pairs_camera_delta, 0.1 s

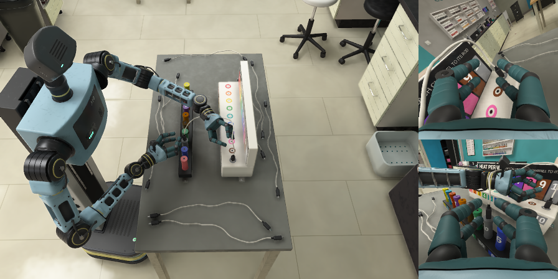R -143 0 1410, 69 -55 46, 72 55 -42, 19, tips 19 -17 131, 19 18 131, -19 17 131, -19 -17 131. L 71 1 1401, 51 73 -45, -70 66 28, 28, tips 19 22 131, 19 -22 131, -19 -22 131, -19 22 131. Base. Camera 1306, 0 -58 -82

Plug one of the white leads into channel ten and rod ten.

R: position x=-7 y=+3 z=-9 rotation rx=-0.2 ry=-0.2 rz=+0.1 grip=+1 thumb thumb_x=+0 thumb_y=-1 thumb_z=+0 index index_x=+0 index_y=+0 index_z=+0 middle middle_x=+0 middle_y=+0 middle_z=+0 ring ring_x=+0 ring_y=-1 ring_z=+0 | L: position x=-3 y=-6 z=+1 rotation rx=+5.5 ry=+9.0 rz=-6.3 grip=-1 thumb thumb_x=+0 thumb_y=+0 thumb_z=+0 index index_x=+0 index_y=-1 index_z=+0 middle middle_x=+0 middle_y=+0 middle_z=+0 ring ring_x=+0 ring_y=+0 ring_z=+0 | base forward=+0 left=+0 turn_left=+0.0
